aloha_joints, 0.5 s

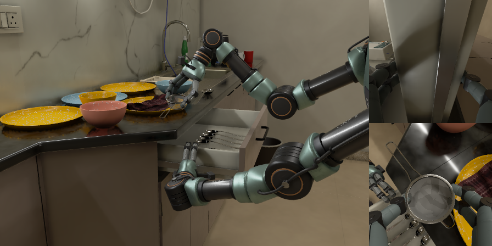R joints 52 12 81 34 -106 41, 687 -230 219, 42 38 -82, 82 -55 16, 56, tips 0 -38 145, 12 37 146, -12 34 147. L joints 39 -15 30 -94 68 69, 608 -152 35, 16 -99 0, 0 0 -100, 89, tips 0 53 146, 12 -53 147, -12 -54 147. Torso joints 551. Camera 280 894 470, 31 -91 -27, -95 -32 -1
[0.681, -0.264, 0.528, -1.646, 1.189, 1.201, 0.71, 0.000, 0.053, 0.146, 0.012, -0.053, 0.147, -0.012, -0.054, 0.147, 0.904, 0.204, 1.417, 0.599, -1.842, 0.718, 0.44, 0.000, -0.038, 0.145, 0.012, 0.037, 0.146, -0.012, 0.034, 0.147, 0.551]

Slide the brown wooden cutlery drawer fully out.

[0.686, -0.260, 0.514, -1.735, 1.445, 1.217, 0.59, 0.000, 0.016, 0.140, 0.012, -0.024, 0.145, -0.012, -0.024, 0.145, 0.904, 0.204, 1.417, 0.600, -1.842, 0.718, 0.32, 0.000, -0.028, 0.144, 0.012, 0.029, 0.146, -0.012, 0.027, 0.146, 0.551]
